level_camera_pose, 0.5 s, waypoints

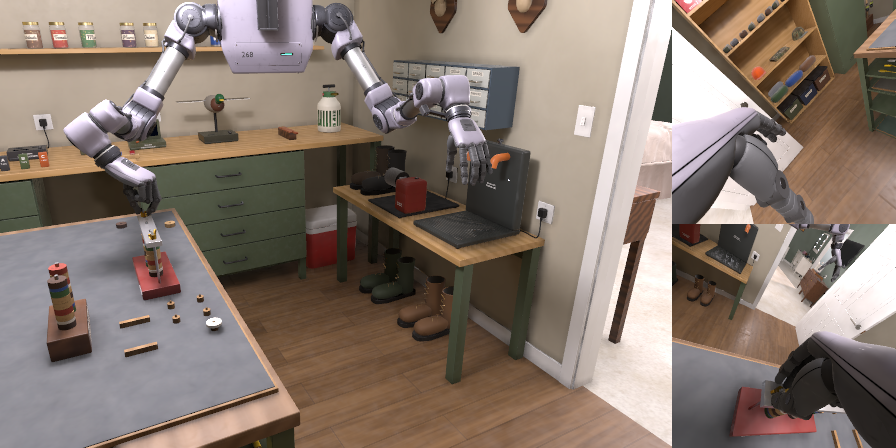R -487 411 1177, 0 100 0, 100 0 6, 11, tips 15 33 125, 21 59 125, 5 59 126, -11 40 66, -27 38 60. L 312 330 1214, 0 100 0, -21 0 98, 96, tips 15 12 123, 26 -105 124, 5 -106 125, -16 -106 122, -40 -102 103. Base. Camera 584, 0 36 93, 100 0 0
R378603544500600500600500506011t500500500i500500500m500500500r500500500l500500500 L578582553500600500479500598096t500500500i500500500m500500500r500500500l500500500 B500500500

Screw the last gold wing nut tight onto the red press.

R379603544500600500556501417010t500499500i500492500m500501500 L578583554
